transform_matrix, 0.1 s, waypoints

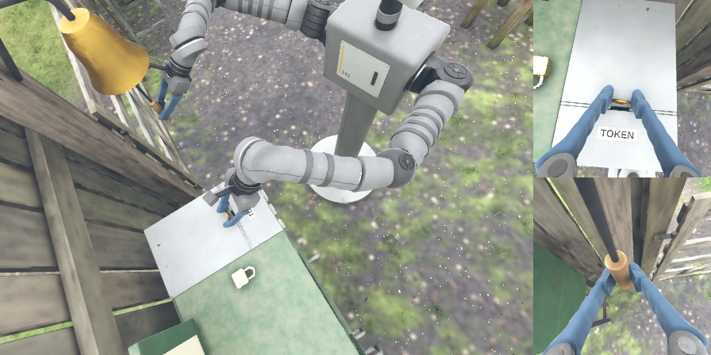R 657 -384 1250, 71 -21 -67, -28 -96 0, 23. L 752 25 1241, 57 -16 -81, -33 -94 -5, 30. Camera 702 278 1942, -14 -32 -94, -67 72 -15
right matrix: 0.642 -0.284 0.712 0.657 -0.187 -0.959 -0.213 -0.384 0.743 0.004 -0.669 1.250; gripper: 0.023
left matrix: 0.757 -0.329 0.565 0.752 -0.292 -0.943 -0.158 0.025 0.585 -0.045 -0.810 1.241; gripper: 0.030

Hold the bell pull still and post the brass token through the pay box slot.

right matrix: 0.641 -0.284 0.713 0.656 -0.193 -0.959 -0.209 -0.384 0.743 -0.003 -0.669 1.251; gripper: 0.000
left matrix: 0.772 -0.293 0.564 0.753 -0.240 -0.956 -0.168 0.026 0.589 -0.005 -0.808 1.237; gripper: 0.020
